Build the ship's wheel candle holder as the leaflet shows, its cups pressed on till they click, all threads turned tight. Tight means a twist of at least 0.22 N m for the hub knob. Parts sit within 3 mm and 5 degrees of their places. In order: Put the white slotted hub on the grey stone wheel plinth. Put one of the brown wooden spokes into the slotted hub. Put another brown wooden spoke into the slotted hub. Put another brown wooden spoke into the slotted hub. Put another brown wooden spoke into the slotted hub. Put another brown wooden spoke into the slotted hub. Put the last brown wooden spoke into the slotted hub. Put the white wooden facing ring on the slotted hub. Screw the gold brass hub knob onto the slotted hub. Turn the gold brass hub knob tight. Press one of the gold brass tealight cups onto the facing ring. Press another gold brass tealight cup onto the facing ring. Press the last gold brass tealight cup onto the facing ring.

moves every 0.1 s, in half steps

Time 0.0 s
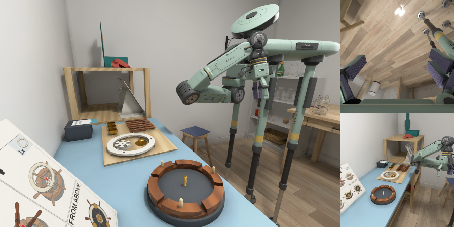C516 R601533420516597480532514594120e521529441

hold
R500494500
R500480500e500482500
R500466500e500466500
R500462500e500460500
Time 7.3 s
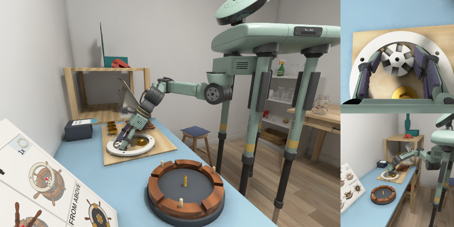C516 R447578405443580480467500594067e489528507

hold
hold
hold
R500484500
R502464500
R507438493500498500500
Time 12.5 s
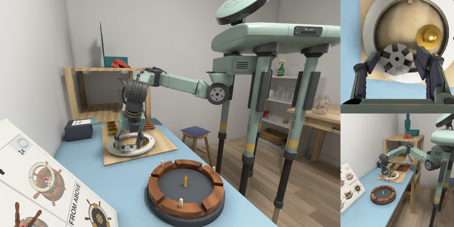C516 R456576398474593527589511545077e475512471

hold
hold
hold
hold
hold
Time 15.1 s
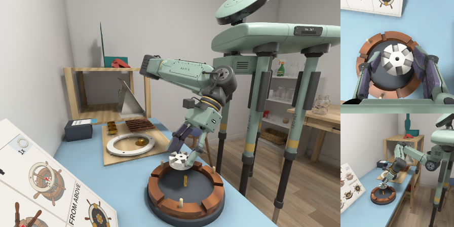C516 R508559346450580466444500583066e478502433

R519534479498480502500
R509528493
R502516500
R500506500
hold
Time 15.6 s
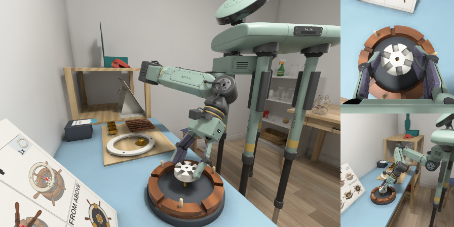C516 R511565344452579461437500578066e477506431

hold
R496504501
R496510501
R496514501
R500516500
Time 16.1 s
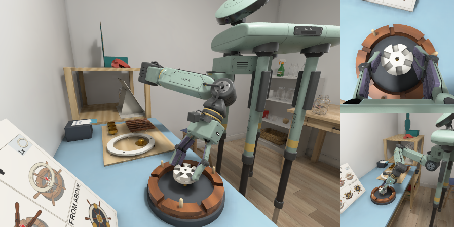C516 R510567344452579461437500578066e476507431

R500520500
R500524500
R500524500
R500524500
R500522502
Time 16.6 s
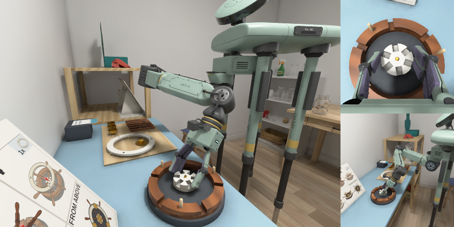C516 R510573344452579461437500578066e476510430

R500520500
hold
R500506500
hold
hold
R500504502500500498511
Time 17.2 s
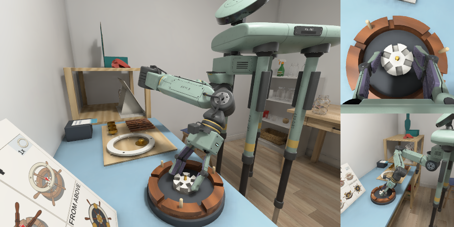C516 R510575344452579461437500578066e476511429

hold
hold
hold
R500490498
R500476498
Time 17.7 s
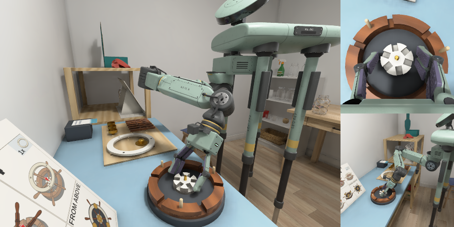C516 R510575344452579461437500578078e476511429

R497452504500504500500
R492430515500510500500
R479426539502526500500e507456523
R461440570502548498500e506458531
R448460596502564498460e503470538
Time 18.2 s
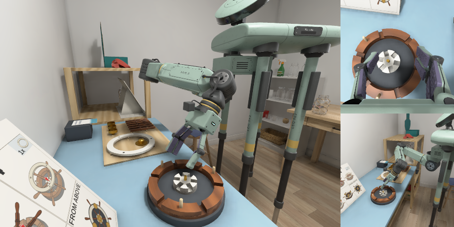C516 R506560351447580471452500588078e477503435

R443480604502570498460e499480542
R443494604502572498460e498488545
R442498608502574498460e505472556
R445500606501572496460e512460563
R445500608501572496461e511468569
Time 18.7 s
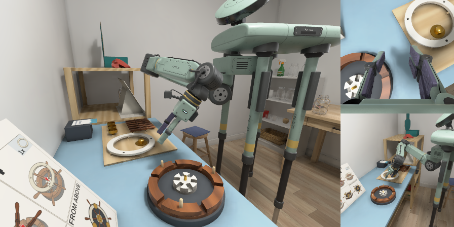C516 R492557378442581506512501599048e477497449

R445502608501572496500e505488572
R443504606500572498500e504500574
R443502606500574498500e506504578
R445502606500572498500e511504581
R447502604498570498500e517506581
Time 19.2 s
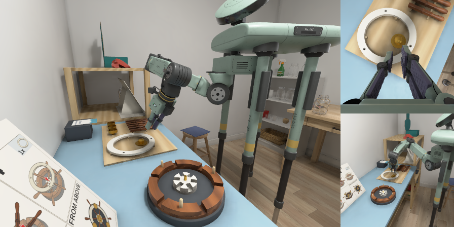C516 R478557405460583538569500573018e479496469

R447502604498572498500e522500580
R447502604498572498500e536474574
R447500604498570498500e539472568
R449500603498570500500e535488564
R449502603498570500500e528506563
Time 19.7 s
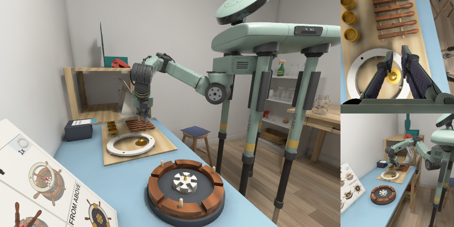C516 R464557432491585552598500517018e487493488

R448502599498570500500e525510555
R448500599496570501500e527510553
R447500602496570502500e524512545
R448500599498568502500e519514538
R447502602498570502500e514516532
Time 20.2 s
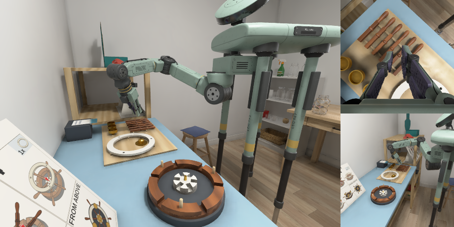C516 R451558458522587545590500456018e494496501

R446504600498570502500e512518527
R448510596499566504500e507522521
R451518589499562504500e500528516
R459528574499552504500e496530513
R471542554500538502500e495526507
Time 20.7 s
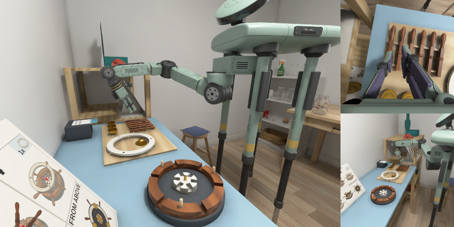C516 R438561482541588524551499414018e495503507

R482546531500520502500e494512499
R491540511502508502500e498502496
R496526501e498498496
R500512498
hold
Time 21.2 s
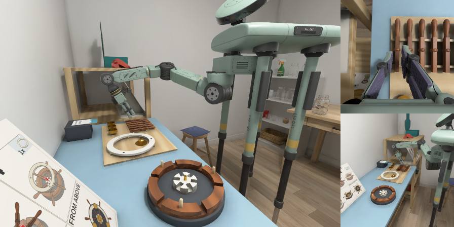C516 R436569486543588520542500409018e493504506

hold
hold
R500508502498502500500
R502518504
R502528504500502500500
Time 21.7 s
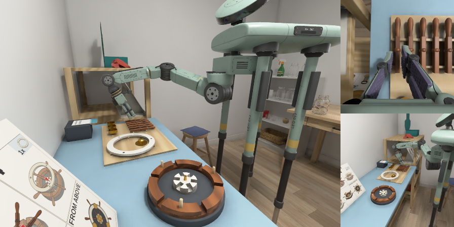C516 R436572487543588519541500409018e494505507

R500530500
R500526498
R500520500
hold
R500504500
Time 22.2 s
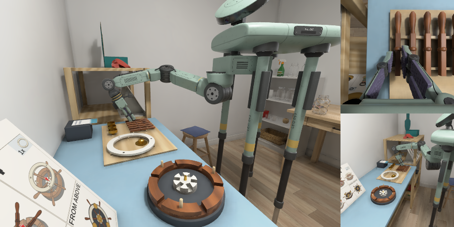C516 R436577487543588519541500409018e493509508

hold
R500500500500500500489
R500500500
hold
hold
hold
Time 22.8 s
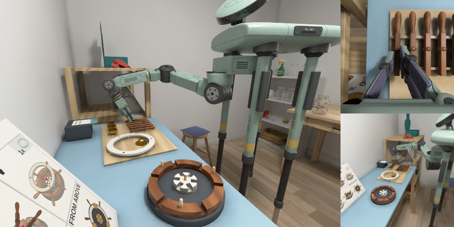C516 R436577487543588519541500409011e493509508

hold
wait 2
R500484500
R500464498e505476495
R503440492500496500500e509464493
R509426479500486500500e511456491
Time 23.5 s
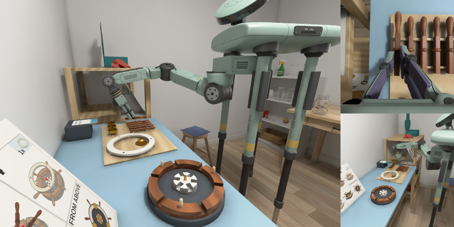C516 R437570486542588520542500409011e494505507

R524430449500464500500e513452488
R536442419500444500500e510452483
R542468404500434498500e503462479
R543482400500430498500e497470474
R543494400500430498500e490480473
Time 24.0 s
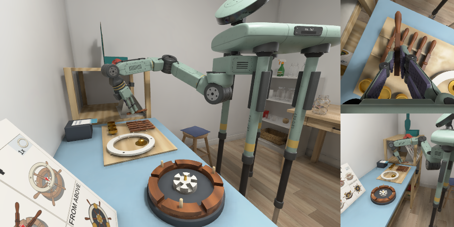C516 R445558467528588537579501438011e496494502

R543498396500430498500e486486470
R543498396500432498500e483486466
R543498396500430498500e481488462
R541498400498432500500e481492460
R543500396498430500500e478494454
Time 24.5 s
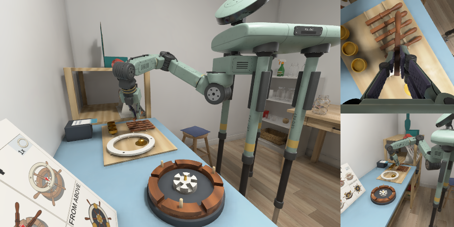C516 R456557440502588547600500496011e492490493

R543500396500430500500e475496451
R543498398500432498500e475496447
R543498396500430498500e476498443
R543500396498430500500e478500440
R543500396498432500500e478502440
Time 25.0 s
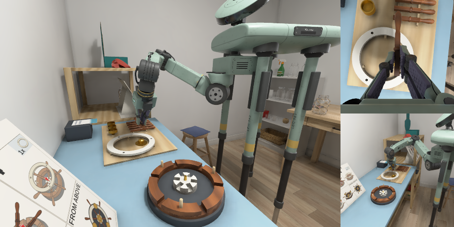C516 R467557413474588539583500556011e485489478

R543498398500432498500e480502440
R543498396500432498500e482504438
R543498396498432500500e476526441
R545500395498430500500e470544439
R545500395500430500500e476536439
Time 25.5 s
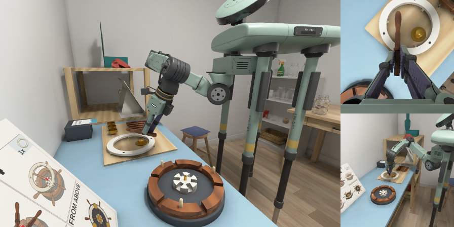C516 R479557386456588517536500593011e479494462

R543498396500430500500e486518441
R543498396498432500500e493512446
R547498393498430498500e495514446
R545500395498430498500e496518450
R545500395498430500500e496520452
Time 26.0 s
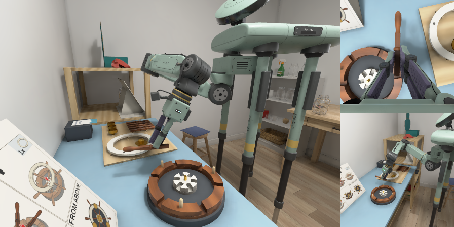C516 R490556359455588489475500597011e477498446

R545504397498430500500e496524452
R544516402500434500500e494530454
R537528412498442498500e495536458
R528542434498456498500
R517550457498472500500
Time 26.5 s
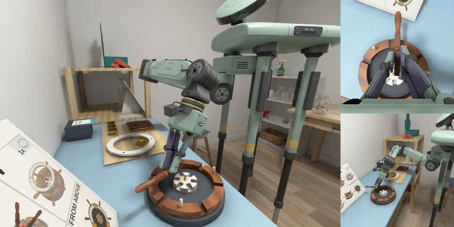C516 R501561336467588467429500570011e476505434

R508546481498486500500
R501536496
R498520502
hold
hold
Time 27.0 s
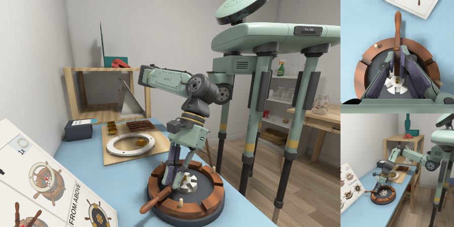C516 R502569333469588464425500566011e475510433

hold
hold
R498506500
R498512498500498500500
R500516498
R500516500500498500500
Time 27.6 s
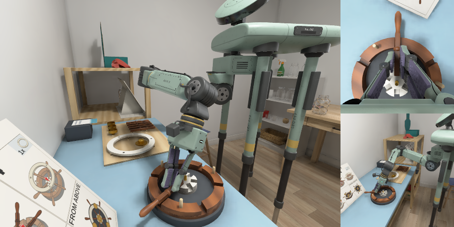C516 R501571333469588464424500565011e475511433

R500518500
R500518500
R500512500
hold
hold
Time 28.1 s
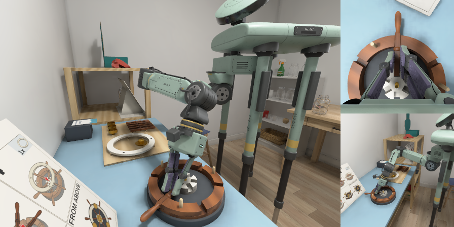C516 R501574333469588464424500565011e474513433

R500502500500500500510
R500502500500500500507
hold
hold
R500492500
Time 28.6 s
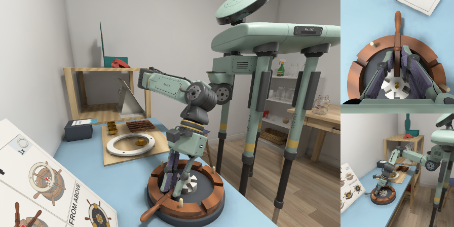C516 R501574333469588464424500565018e474513433

R500476500
R497454504500504500500e505470507
R494432513500510500500e508458513
R483430537500526500500e507454525
R471442568500546500500e507458535
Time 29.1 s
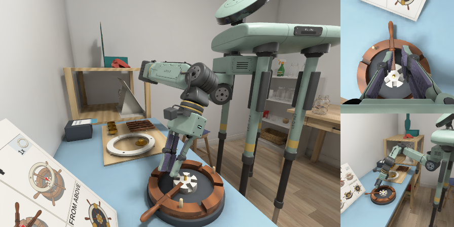C516 R499560339465588468433500574018e476506436

R460462592500564500500e506460544
R456482598502568500500e506468544
R455494601502570500500e506474544
R455498603502572500500e504480544
R457502600500572500500e504484544
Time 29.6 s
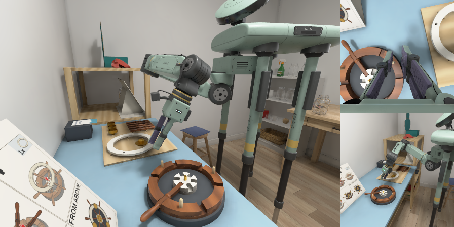C516 R488556364454588493486501599018e477498448

R455502603502572500500e506484548
R457504602502572500500e506488550
R457502602502572500500e507492552
R459502600502570500500e507494554
R457502602502570500500e509494557
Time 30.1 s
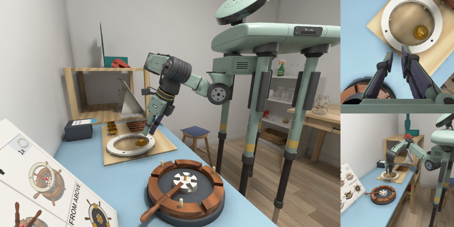C516 R477557389458588521546501589018e478495462

R457504602502570500500e512496559
R459504602502572500500e514498561
R459502600502572500500e514502563
R460500598502568500500e518500560
R460502598502568500500e520500560
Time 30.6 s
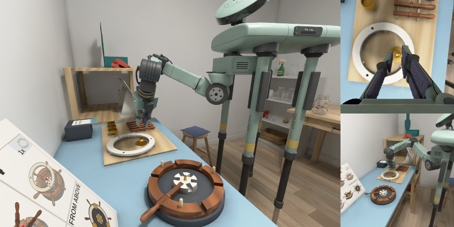C516 R467557415479588542589500545018e482495478

R461502600500570500500e524498561
R458502598500570500500
R460502596502568500500
R460502596502568500500
R460500598500570502500e527504549
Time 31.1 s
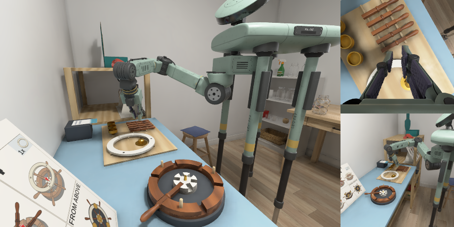C516 R456557440508588546599499484018e488497493

R460500598500570502500e526504545
R460500596502568502500e523506539
R460504594502568500500e519510534
R460504594500568500500e518512532
R462510592500566500500e514516528
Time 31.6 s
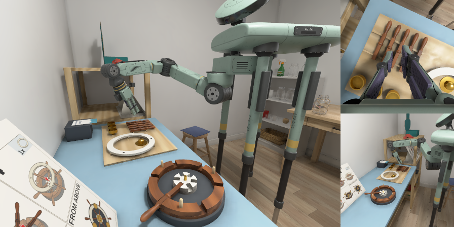C516 R446558465533588533571499429018e494499503

R465518587500562500500e507522523
R469530573502552502500
R476542551502536502500e502522512
R486546530502522502500e499512504
R495536511e500498498
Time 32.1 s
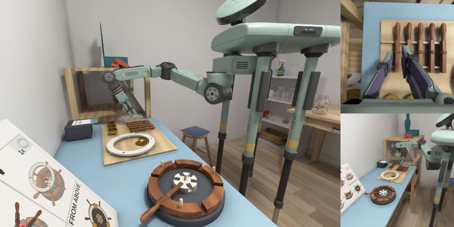C516 R440567479543588520541500409018e494504507

R498524502e502494498
R500510498
hold
hold
R500500500
R500506500
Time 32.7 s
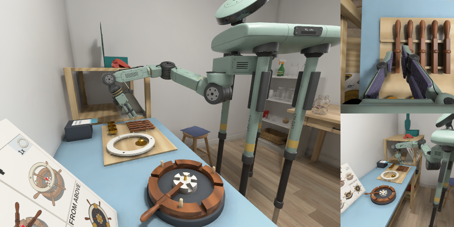C516 R440569479542588520542500409018e494503507

R498514498498502500500
R498524496
R498530498
R500530498
R500522500
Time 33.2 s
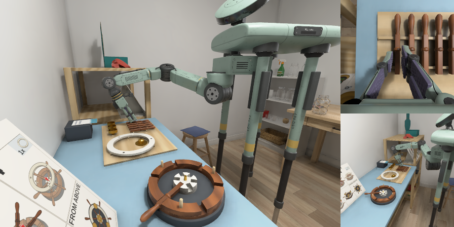C516 R440575479543588519541500409018e493507507

R500514500
R500508500
hold
hold
R500500500500500500488
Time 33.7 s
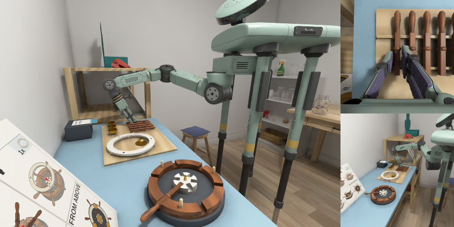C516 R440577479543588519541500409018e493508507

hold
hold
hold
hold
hold
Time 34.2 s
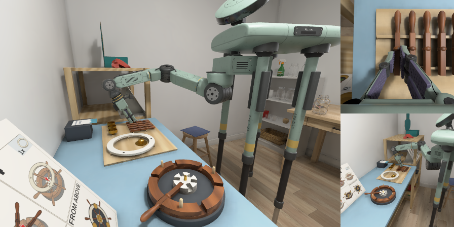C516 R440577479543588519541500409011e493508507

hold
hold
R500484500
R502466498e503478496
R505440491500496500500e507462491
R510426481500488500500e506456487
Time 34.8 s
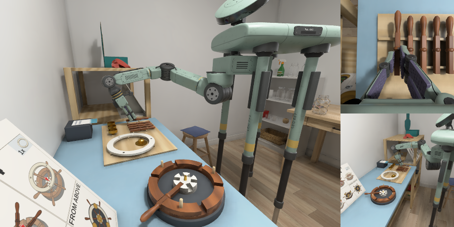C516 R440571478542589519542500409011e494504507

R524430449500470500500e504456481
R538444416500454498500e499460474
R547464393502442498500e492466467
R548480389502440500500e485476462
R550492385500436500500e478482456
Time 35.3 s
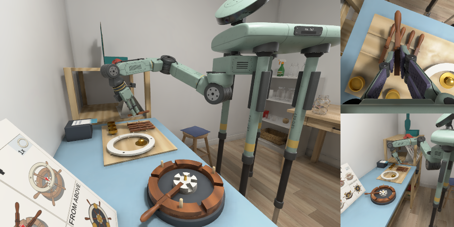C516 R449558457531588535574501433011e493494500

R550496387498438498500e475488451
R552498384498436498500e470492443
R552498384500436498500e469494435
R550498385500438500500e468494427
R548498385500438500500e470496423
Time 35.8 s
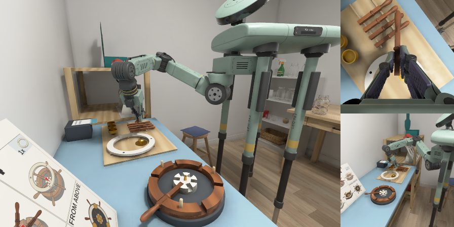C516 R462557428507588547599500484011e486492484

R549498383498436498500e471496415
R550498385498438498500e475500413
R550498385498438500500e480500408
R551500382500436500500e483502403
R549498383500438500500e489502403
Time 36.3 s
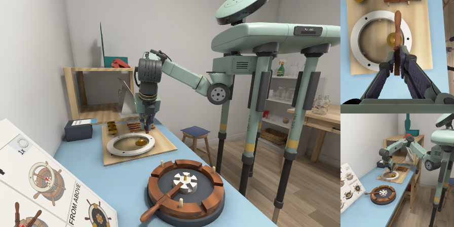C516 R475557398481588544592500539011e480491461

R551498382498436500500e495504402
R550498385498438500500e502504405
R551498382498436500500e506506404
R550502385500438500500e510508410
R551506380498436498500e513512412
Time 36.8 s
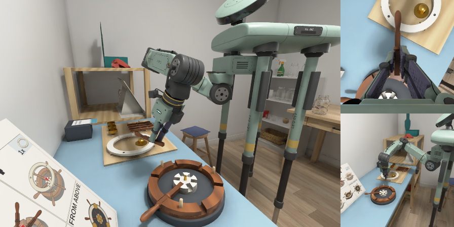C516 R488556368461588527557500582011e481493435

R546516391498442500500e514516422
R538528406498450500500e512520434
R526542434498464500500
R515550460498478498500
R506546483498490500500
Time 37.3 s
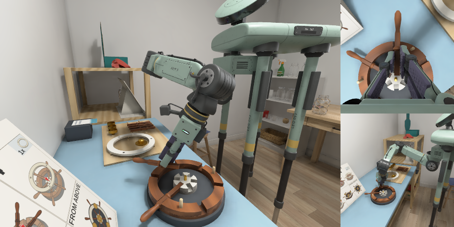C516 R497564347454588510521500598011e483498419

R501534496500496500500
R498516500
R498506502
hold
hold
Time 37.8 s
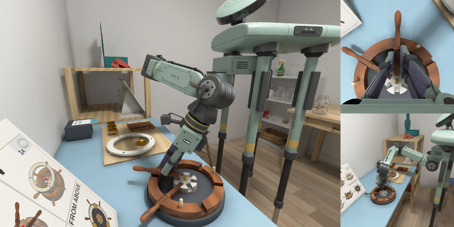C516 R497569346454588509520500598011e482501419

R500506500
R500512500500498500500
R500516500
R500516500
R500518500
